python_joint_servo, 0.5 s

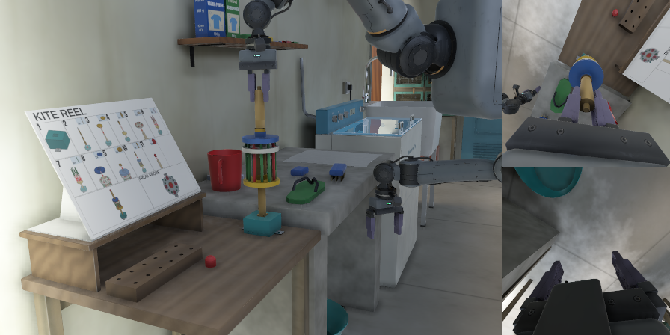R joints 9 -7 -40 76 -2 -87 42, 388 52 598, 0 0 -100, 0 -100 0, 94. L joints 19 135 -21 121 -68 37 86, 290 517 1073, 0 0 -100, 45 89 0, 25. Torso joints 337. Base. Camera -897 925 1147, 93 -30 -21, -31 -95 -3
right.servo_j([0.157, -0.129, -0.694, 1.323, -0.031, -1.526, 0.735])
right.gripper.move(0.094)
left.servo_j([0.324, 2.359, -0.365, 2.117, -1.181, 0.648, 1.501])
left.gripper.move(0.025)
torso.move(0.337)
base.move(0.000, 0.000, 0.000)

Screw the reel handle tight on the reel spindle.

right.servo_j([0.157, -0.130, -0.694, 1.320, -0.031, -1.524, 0.735])
left.servo_j([0.328, 2.353, -0.363, 2.121, -1.189, 0.639, 0.437])
left.gripper.move(0.000)
